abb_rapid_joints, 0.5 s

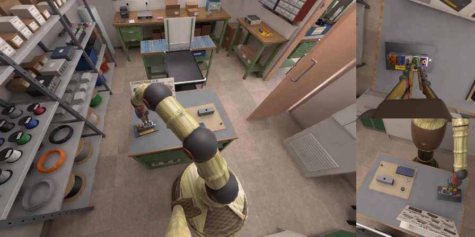R joints -29 42 26 71 0 42 14, 625 335 127, -1 0 -100, 26 -97 0, 10. Torso joints 411. Base. Camera 48 182 1028, 52 -12 -85, -22 -98 0
MoveAbsJ [-29.3,42.3,25.6,70.8,0.4,41.5,14.2], vmax, fine, tool0;
g_MoveTo 10.3;
Set_torso [410.7];
Set_base [0.0,0.0,0.0];

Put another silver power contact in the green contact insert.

MoveAbsJ [-29.3,42.9,25.9,70.6,0.4,40.8,14.2], vmax, fine, tool0;
g_MoveTo 5.5;
Set_base [0.2,0.0,0.0];
